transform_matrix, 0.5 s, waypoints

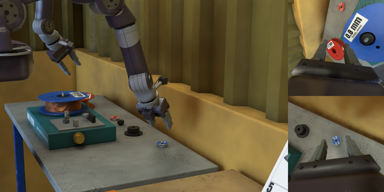R 574 -98 94, 51 39 -76, 60 -80 -1, 56. L 388 359 234, 55 27 -79, -78 -16 -60, 50. Base. Camera -93 -1454 527, 40 89 -22, 91 -41 0
right matrix: 0.611 0.602 0.514 0.574 0.456 -0.798 0.394 -0.098 0.647 -0.006 -0.762 0.094; gripper: 0.056
left matrix: 0.294 -0.780 0.552 0.388 -0.948 -0.165 0.272 0.359 -0.121 -0.604 -0.788 0.234; gripper: 0.050
base: 0.000 0.000 0.000

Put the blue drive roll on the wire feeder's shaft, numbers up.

right matrix: 0.592 0.635 0.496 0.592 0.484 -0.772 0.412 -0.077 0.645 -0.004 -0.765 0.040
left matrix: 0.293 -0.780 0.552 0.389 -0.948 -0.165 0.271 0.359 -0.121 -0.603 -0.788 0.234
